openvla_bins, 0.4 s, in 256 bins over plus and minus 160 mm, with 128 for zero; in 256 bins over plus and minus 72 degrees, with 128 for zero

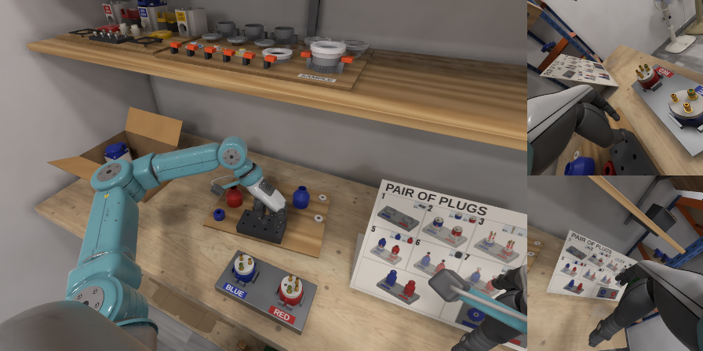R 266 170 304, 1 66 75, 80 -46 39, 96, tips 15 -12 123, 21 106 124, 4 106 125. L 18 129 690, 1 76 65, -91 -26 32, 10, tips 15 -29 124, 15 -65 125, 7 -44 73. Base. Camera 668, 0 -76 -65

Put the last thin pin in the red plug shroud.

128 128 128 128 128 128 255 128 128 128 128 128 128 128 128 128 106 100 181 127 118 121 26 128 128 128 128 128 128 128 128 129 128 128 128
